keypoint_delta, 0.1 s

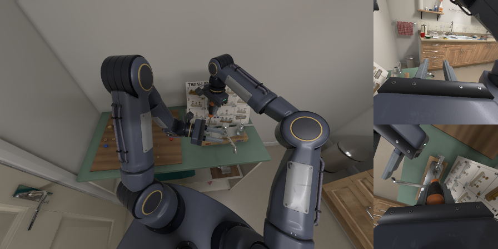R 123 466 457, 1 100 0, -56 1 83, 29. L 146 485 318, 98 5 -21, -21 0 -98, 36. Base. Head 25 52. Camera 1584, 0 79 62, 100 0 0

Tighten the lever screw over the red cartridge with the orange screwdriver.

R501502500474500520524499479 L500500500500500501500500501 B500500500
